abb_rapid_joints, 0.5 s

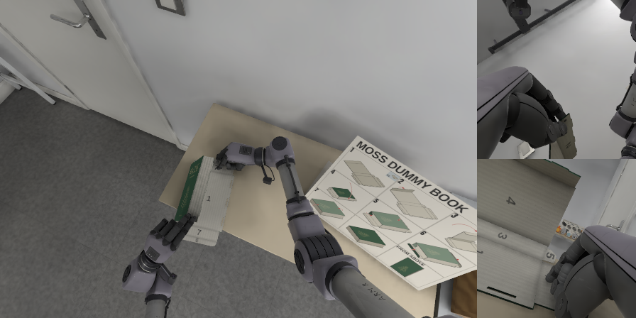R joints 18 -6 67 70 -74 -76, 498 16 8, -1 64 -77, 37 72 59, 0, tips 21 44 80, 21 50 126, 5 44 74, -11 40 66, -27 38 60. L joints -27 1 88 -42 78 31, 309 110 150, 72 -69 -9, 8 20 -98, 0, tips 15 -39 124, 21 -53 126, 5 -49 123, -12 -43 55, -28 -40 51. Torso joints 504. Base. Head -8 69. Camera 216 -8 792, 36 -5 -93, -14 -99 0
T_ROB_R: MoveAbsJ [17.9,-6.0,66.9,70.0,-73.9,-76.3], vmax, fine, tool0;
T_ROB_R: g_MoveTo 0.0;
T_ROB_R: Set_thumb [20.9,44.3,80.3];
T_ROB_R: Set_index [20.7,50.4,125.5];
T_ROB_R: Set_middle [5.0,43.5,74.3];
T_ROB_R: Set_ring [-11.3,40.0,66.1];
T_ROB_R: Set_little [-27.1,37.7,59.5];
T_ROB_L: MoveAbsJ [-26.9,1.2,88.0,-42.4,78.1,31.4], vmax, fine, tool0;
T_ROB_L: g_MoveTo 0.0;
T_ROB_L: Set_thumb [15.0,-38.8,123.8];
T_ROB_L: Set_index [20.9,-53.2,125.8];
T_ROB_L: Set_middle [5.0,-49.0,123.1];
T_ROB_L: Set_ring [-11.8,-42.9,55.3];
T_ROB_L: Set_little [-27.8,-40.5,50.5];
Set_torso [504.5];
Set_base [0.0,0.0,0.0];
Set_head [-8.0,68.8];

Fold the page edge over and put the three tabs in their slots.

T_ROB_R: MoveAbsJ [18.6,-5.9,64.7,70.0,-72.9,-77.6], vmax, fine, tool0;
T_ROB_R: Set_thumb [20.9,44.4,80.3];
T_ROB_R: Set_index [20.7,50.9,124.7];
T_ROB_R: Set_middle [5.0,43.7,74.3];
T_ROB_R: Set_ring [-11.2,40.0,66.1];
T_ROB_R: Set_little [-27.0,37.6,59.9];
T_ROB_L: MoveAbsJ [-29.4,2.6,92.7,-56.7,74.5,21.0], vmax, fine, tool0;
T_ROB_L: Set_thumb [15.6,-55.7,117.4];
T_ROB_L: Set_index [19.9,-40.0,120.4];
T_ROB_L: Set_middle [5.0,-46.5,121.7];
T_ROB_L: Set_ring [-11.7,-42.9,55.2];
T_ROB_L: Set_little [-27.6,-40.5,50.5];
Set_base [-0.1,0.1,0.0];
